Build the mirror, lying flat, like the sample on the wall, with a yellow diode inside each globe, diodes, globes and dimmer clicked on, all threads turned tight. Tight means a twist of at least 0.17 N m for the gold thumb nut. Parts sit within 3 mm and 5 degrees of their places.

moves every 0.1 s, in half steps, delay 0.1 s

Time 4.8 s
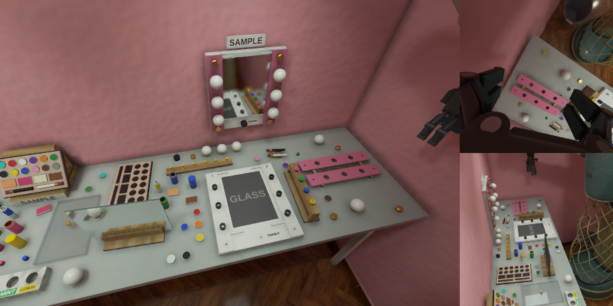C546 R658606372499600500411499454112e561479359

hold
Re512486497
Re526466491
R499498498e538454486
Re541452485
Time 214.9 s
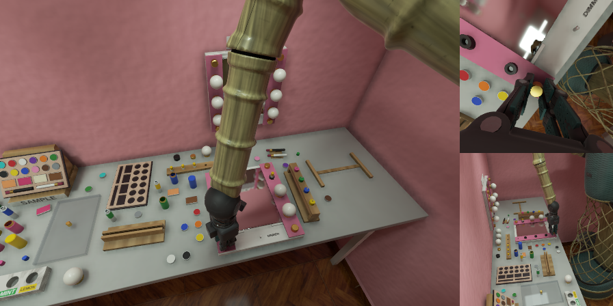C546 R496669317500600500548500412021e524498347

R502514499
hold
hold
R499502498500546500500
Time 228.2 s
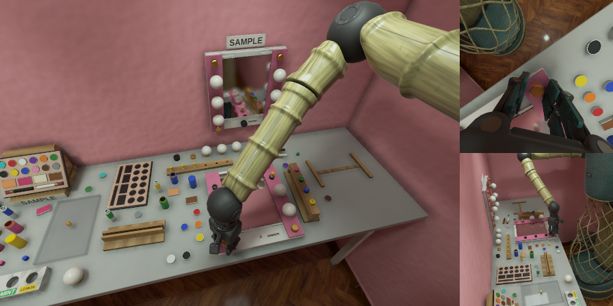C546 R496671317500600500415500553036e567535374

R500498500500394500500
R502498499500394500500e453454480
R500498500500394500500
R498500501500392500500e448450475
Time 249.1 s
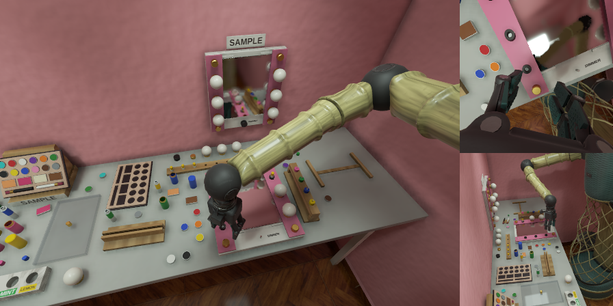C546 R497656326503600504591499458063e600567375

R508498560508428492500
R507498562508428492500e506460507
R507500564509428494500
R508500560509430494500
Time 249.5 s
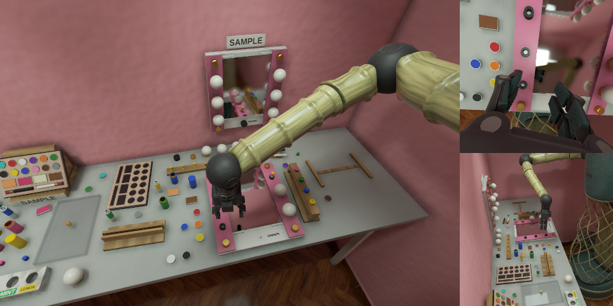C546 R499655339505599513599494511063e600556377

R508498560508430492500
R507498562508428492500
R507500562508428492500
R509500562509428494500e519466501
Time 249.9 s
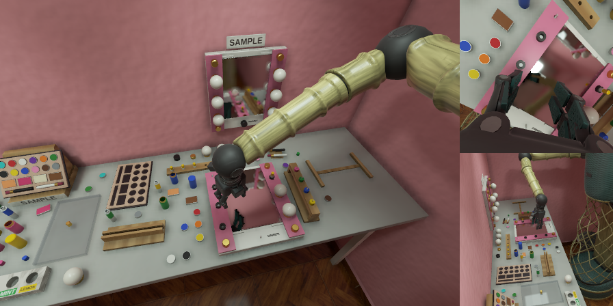C546 R501655352502598521579486559063e602547378

R509498562509428494500e523468500
R509498562510428491500e516466500
R506498561510430485500e504458501
R506500561511432480500
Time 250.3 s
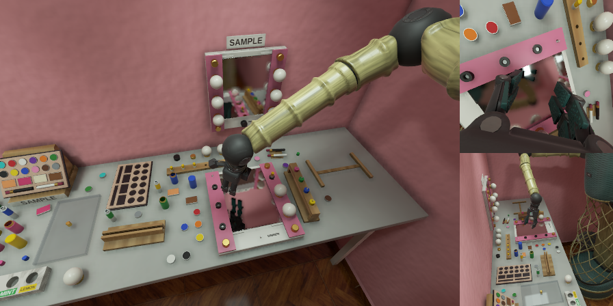C546 R503655366495596526537477590063e606539378

R507498562512434476500
R509498562513434474500
R508498560513434474500
R508498560513434474500e479464498
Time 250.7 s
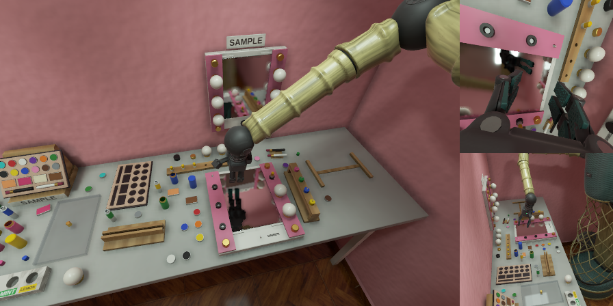C546 R505655380497595532484468593063e602530378

R507498562513434474500e481466497
R507498562513434474500e476466496
R508498560513436474500e478464496
R508498560513434474500e476464494
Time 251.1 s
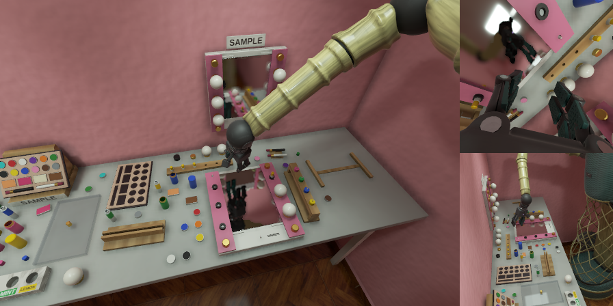C546 R506655393497592540436468569063e597522377

R506498561513434474500e476468494
R507498562513434474500e476472494
R506498561515434473500e478470494
R508500558513436474500
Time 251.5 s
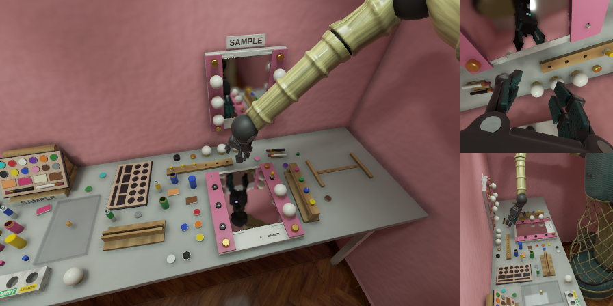C546 R508655407493588547406479526063e592515376

R506504552512440476500
R502508547511446478500
R500518539508464485500
R497524534504484493500
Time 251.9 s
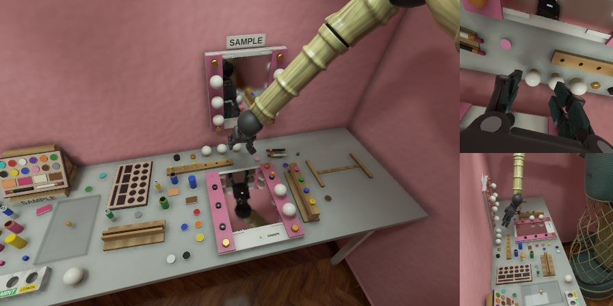C546 R509656418487585550402497480063e586510375

R499526527
R497524519
R497516513e499524504
R498510507
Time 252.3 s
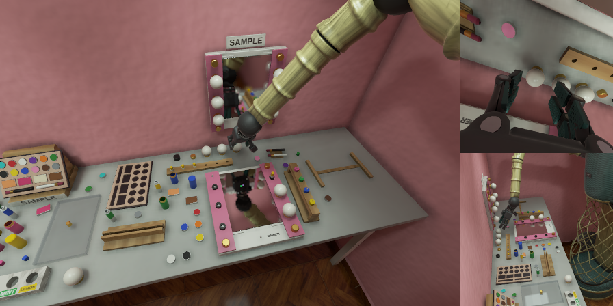C546 R509662425486585551404501473063e582513375

R499506504
hold
hold
hold
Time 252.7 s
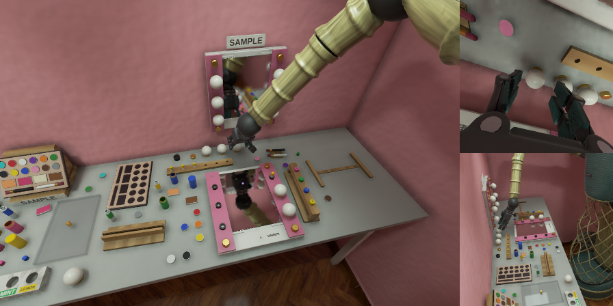C546 R509664426486585551404500473063e582516376

hold
R499518511
R498534521
R496538522
R496530518
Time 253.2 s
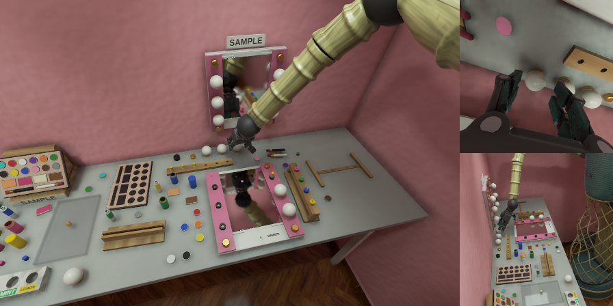C546 R508667428486585551404500473063e581519376

R496524516
R495522514
R496514507
hold
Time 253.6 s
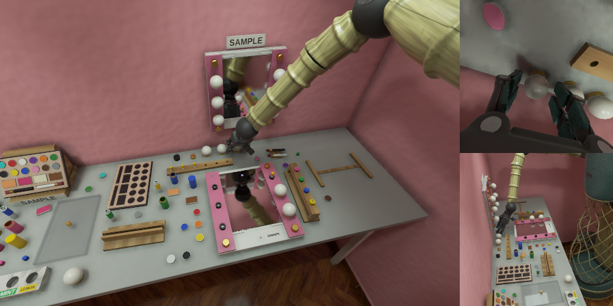C546 R507673432486585551404500473063e578525376

hold
R500498500500500500460
R500498500500500500460
R499500498500500500460
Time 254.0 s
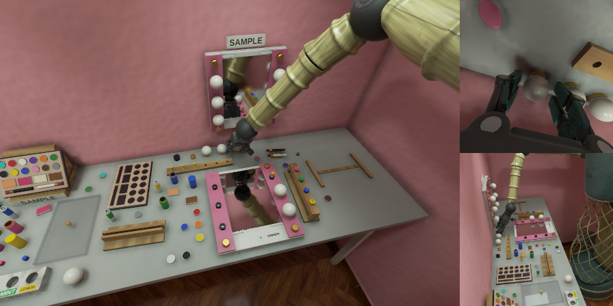C546 R507674432486585551404500473062e577525376

R499500498500500500460
R499500498500500500490
R500500500500500500490
R500500500500500500490
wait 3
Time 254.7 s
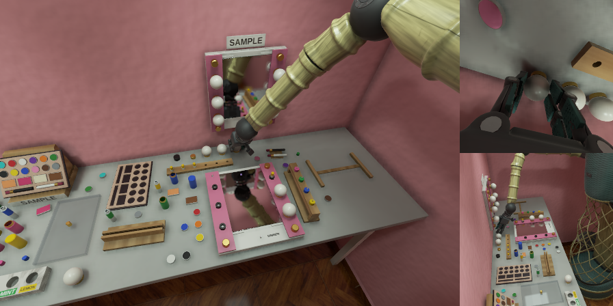C546 R507674432486585551404500473044e577525376

hold
R504472482
R509444464e533450499
R513422455
R515418448
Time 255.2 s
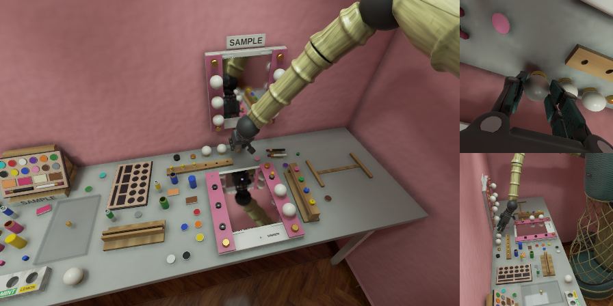C546 R509666427486585551404500473044e581520376

R520424443500504500500
R525438441499514498500
R530458444499538498500e511466493
R533476447499562498500
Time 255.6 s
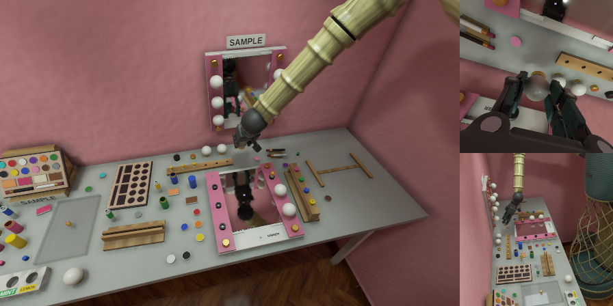C546 R513651415490585552402500481044e588505374

R537488446500572500500
R539496444499574498500
R540500441499576498500
R542500441499578498500e488518503
